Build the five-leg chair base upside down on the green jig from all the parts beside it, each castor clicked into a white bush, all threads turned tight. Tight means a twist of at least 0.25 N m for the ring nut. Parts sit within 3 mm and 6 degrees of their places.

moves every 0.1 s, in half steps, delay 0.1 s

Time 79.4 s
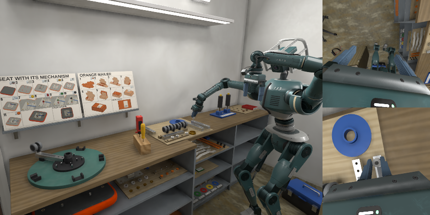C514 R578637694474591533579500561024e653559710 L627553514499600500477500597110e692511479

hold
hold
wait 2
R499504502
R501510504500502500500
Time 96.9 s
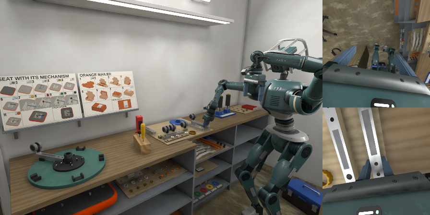C514 R600650666479594527579500562030e647562707 L627553514499600500477500597110e692512479

R498468499500502500500
R492444500501506502500
R484424500501512502500
R473412499502520501500
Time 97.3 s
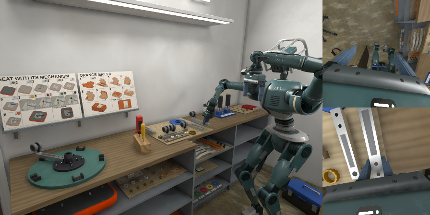C514 R599642666480594527581500559030e649561708 L627553514499600500477500597110e692512479

R465408501502526501500e485474488
R459406500504528501500e476470481
R457406499503530503500e475468479
R459406500501530502500e475468477
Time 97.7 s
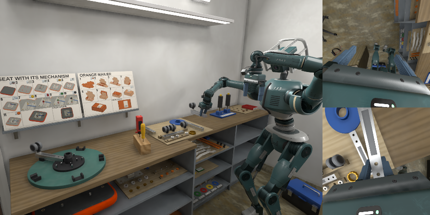C514 R592622666486594530591500541030e647556706 L627553514499600500477500597110e692511479

R459406500502530501500
R459406500502530501500
R461408500504530501500
R463412499504530501500
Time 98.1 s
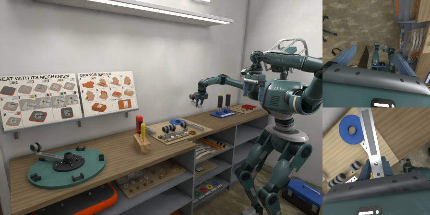C514 R583601666494594532598500519030e641549701 L627553514499600500477500597110e692512479

R463416499502526501500
R473438499502518501500e481472470
R484460500502512501500e489476479
R491482502504506501500
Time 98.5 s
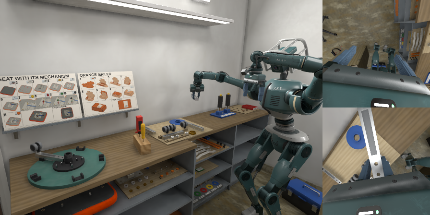C514 R576586665500594533600500501030e636543693 L627553514499600500477500597110e692512479

R498494499
R500498500502500501500
hold
hold
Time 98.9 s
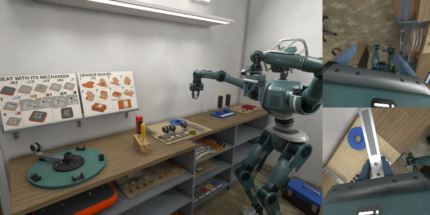C514 R575584665500594533600500499030e635541692 L627553514499600500477500597110e692512479

R500498500504500501500 B503501500
B507503500
B512505500
B517507500
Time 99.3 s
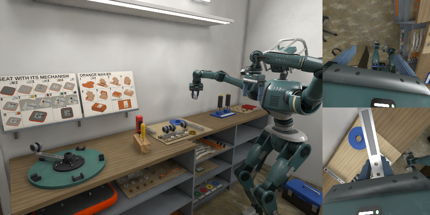C514 R574584664500594534600501499030e634541691 L625553513499600499477500597110e691512478

B521508500
B526510501
B530512501
B535514500
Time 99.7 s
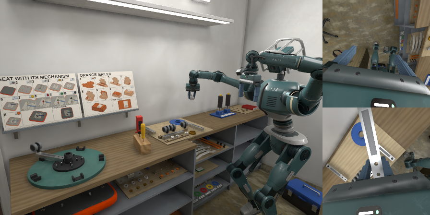C514 R565584658500594534600501499030e626541685 L617553507499600499477500597110e683512472

B539516500
B542518501
B546519501
B550520501
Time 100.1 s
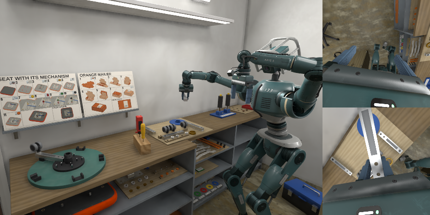C514 R549584646500594534600500500030e611541674 L601553495499600499476500597110e669512461

B552521501
B555522500
B559523500
B561524501
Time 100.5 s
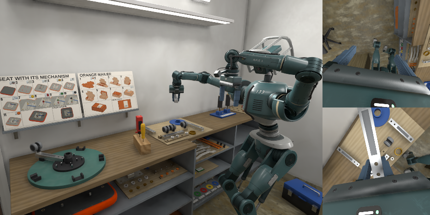C514 R528584631500594534600501500030e591541659 L580553480499600500476500597110e648512447

B562525501
B564526501
B565527501
B567527501
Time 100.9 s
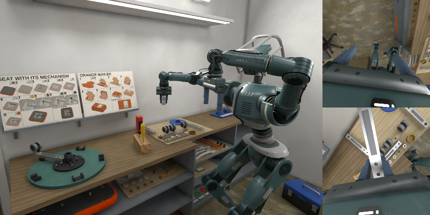C514 R503584613499594534600501500030e566541642 L556553462499600499476500597110e625512429

B567527501
R502498501 B567527501
B567527501
B568527501
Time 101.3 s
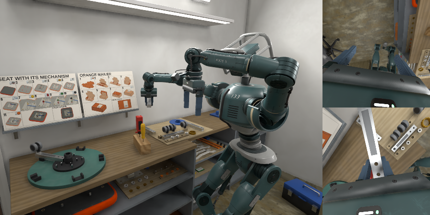C514 R477584593499594534600500500030e540541622 L530553442499600500476500597110e599512410

B567527501
B566527501
B564526501
B562525501
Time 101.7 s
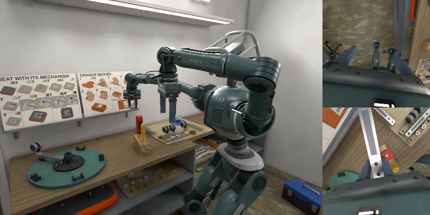C514 R451584573499594534600500501030e514541603 L505553423499600500475500597110e573512391

B560524500
B558523500
B556523501
B552521501
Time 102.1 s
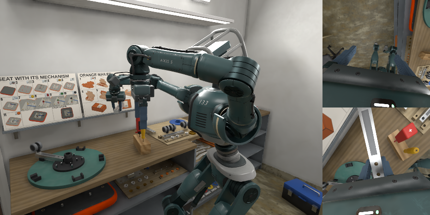C514 R428584556499594534600500501030e490541586 L482553406499600500475500597110e550512373

B549520501
B546519501
B542517500
B538515500
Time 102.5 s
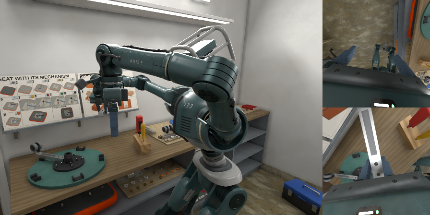C514 R409584542499594534600500501030e471541571 L463553392499600500475500597110e531512359

B534514501
B530512501
B525510500
B521508500
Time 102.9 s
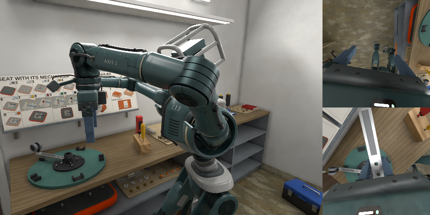C514 R396584532499594534600500501030e457541561 L451553382500600500475500597110e518512349

B516507500
B512505500
B507503500
hold
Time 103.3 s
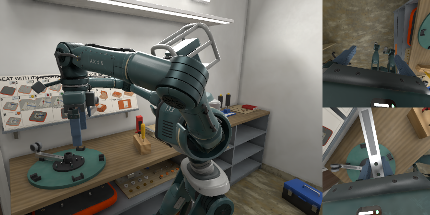C514 R391584528499594534600500501030e450541556 L445553378499600500475500597110e512512344

hold
hold
hold
hold
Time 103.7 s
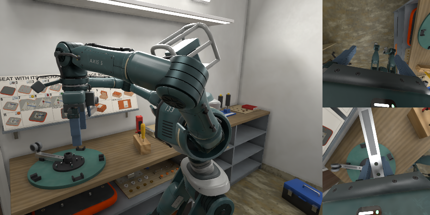C514 R391584528499594534600500501030e450541556 L445553378499600500475500597110e511512344

R500498500
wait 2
R496514499502504501500
R490534499502510501500
R482562499502516501500
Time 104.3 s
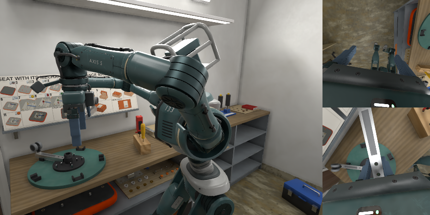C514 R390586528499594534600501500030e450542555 L445553378499600500475500597110e511512344

R476584498502522501500
R474598497502524499500
R471602499502526501500e473534468
R469602498504526501500e473538462
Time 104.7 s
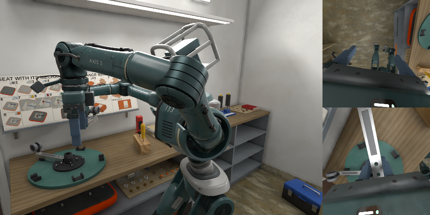C514 R385603527505594533599500484030e445548551 L445553378499600500475500597110e511512344

R468598498504522501500e469540453
R460598496502506501500
R449586497502486501500
R445558498502460499500
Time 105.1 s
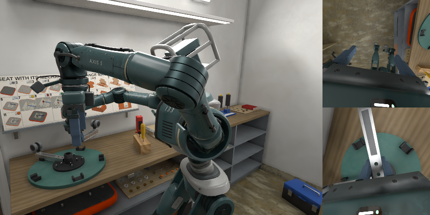C514 R377627527510594532596500471030e438558542 L445553378499600500475500597110e511512344

R447534497502444499500
R468526498502460501500
R490526499
R498516499
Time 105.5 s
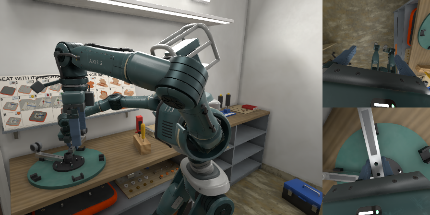C514 R367638526500594533600500501030e435565534 L445553378499600500475500597110e511512344

hold
hold
hold
hold
hold
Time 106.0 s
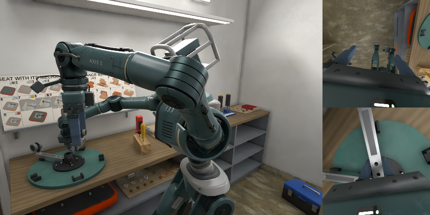C514 R367640526499594533600500502030e435566533 L445553378499600500475500597110e511512344

hold
R501496502
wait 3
R503502495
R504508493504498501500
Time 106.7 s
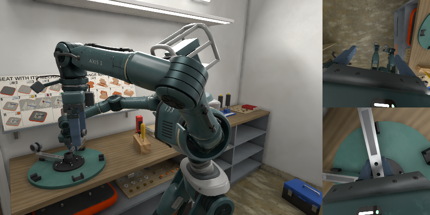C514 R367640526499594533600500502030e435566533 L445553378499600500475500597110e511512344

R503508495
R501504498
R500504500
R500506500
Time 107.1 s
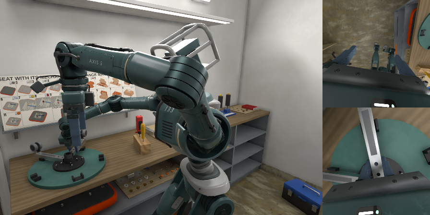C514 R368642525499594534600500502030e435567533 L445553378499600500475500597110e511512344

R500510500
R500512500
hold
hold
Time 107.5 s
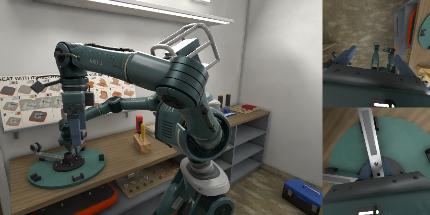C514 R368644525499594534600501502030e435569532 L445553378499600500475500597110e511512344

hold
R501508502
R501516502
R501512502
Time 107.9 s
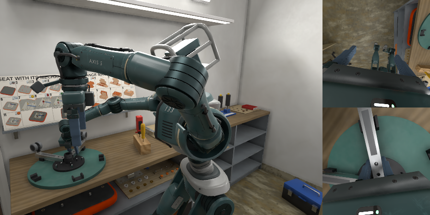C514 R368645525499594534600501502030e435569532 L445553378499600500475500597110e511512344

R501504502502500499500
hold
hold
R501502502500500500513
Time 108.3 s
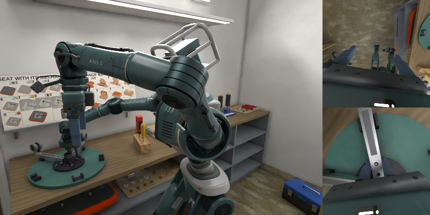C514 R368647525499594534600500502030e435570531 L445553378499600500475500597110e511512344

hold
hold
hold
R501498498
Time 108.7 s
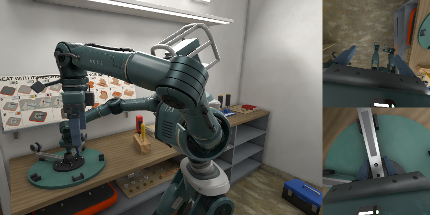C514 R368647526499594534600500502043e435570532 L445553378499600500475500597110e511512344

R500484500e498486501
R501464498e497472505
R504444486500496500500
R511436474500490500500
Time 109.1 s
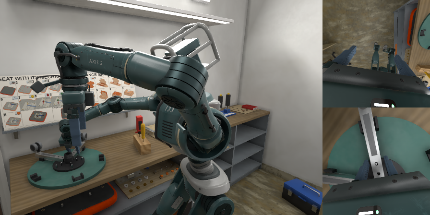C514 R368643525499594534600500502043e435567532 L445553378499600500475500597110e511512344

R522444446498480499500
R534458416496472499500
R540468403498466499500
R541472399498464499500e497474489
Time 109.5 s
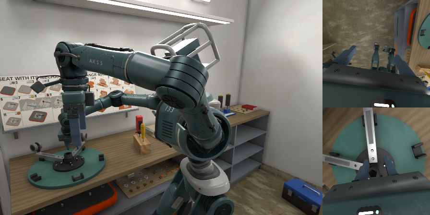C514 R373631514494594532599500517043e436560537 L445553378499600500475500597110e511512344

R541474399499464498500e493474478
R541474397497464497500e491478471
R541474397497466497500
R539474407499468498500
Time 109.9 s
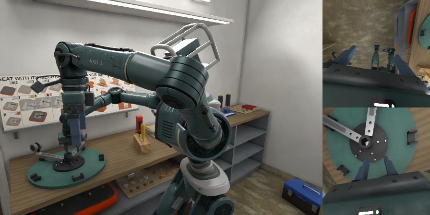C514 R382625491486595528590500544043e435554533 L445553378499600500475500597110e511512344

R529480427498474499500
R518488453498484499500
R509494480
R504498493
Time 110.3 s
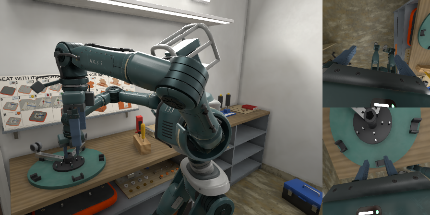C514 R389621475481595524580500560043e433552527 L445553378499600500475500597110e511512344

R500500500500500500500
hold
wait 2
R500502500
R498502499
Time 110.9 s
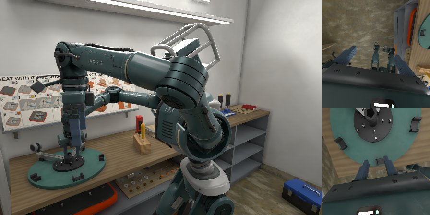C514 R389621474481595524580500560043e433552526 L445553378499600500475500597110e511512344

hold
hold
hold
B499499500
B495498500
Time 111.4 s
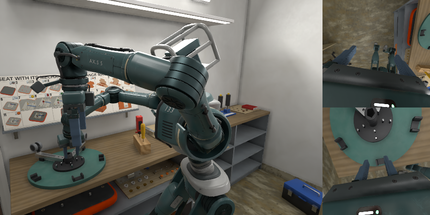C514 R389621474482595524580500560043e433552526 L445553378499600500475500597110e511512344

B490496500
B485494500
R501500502 B480492500
B474490500
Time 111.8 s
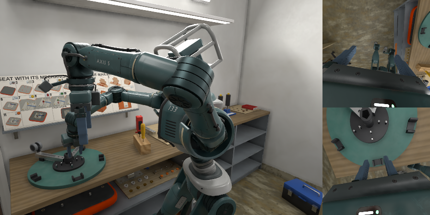C514 R393621477482595524580500560043e437552529 L449553381499600500475500597110e514512346

B470488500
R502498501 B465486500
B461484500
B457482500
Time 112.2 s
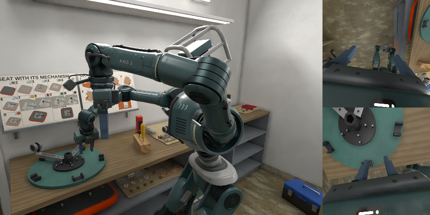C514 R405621487482595524580500560043e448552537 L462553390500600500475500597110e526512355

B453481500
B449480500
B446479500
B444477500
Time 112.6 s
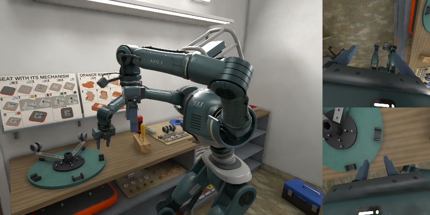C514 R424621500482595524580500560043e466552551 L480553404499600500475500597110e544512368

B441476500
B439475500
B436474500
B435474500
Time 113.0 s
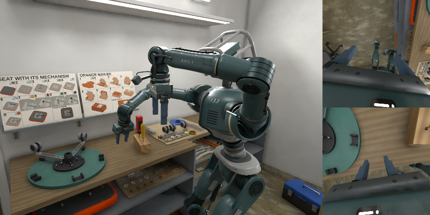C514 R447621518482595524580500560043e488552567 L503553421499600500475500597110e566512385

B434474500
B433473500
B432473500
B433473500
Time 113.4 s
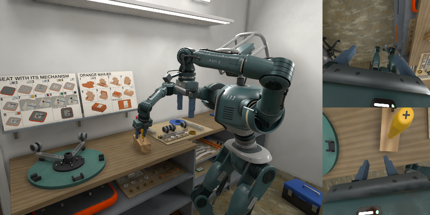C514 R473621537481595524580500560043e514552586 L529553440499600500475500597110e592512404

B434473500
B434473500
B435474500
B437475500
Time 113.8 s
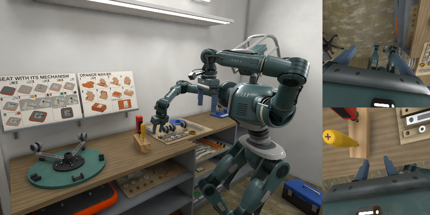C514 R498621556482595524580500560043e539552606 L554553460499600500475500597110e617512423

B440476500
B442476500
B444477500
B448479500
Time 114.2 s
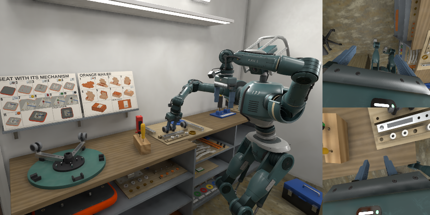C514 R521621573481595524580500560043e563552623 L578553477499600500475500597110e641512441

B451481500
B455482500
B459483500
B463485500
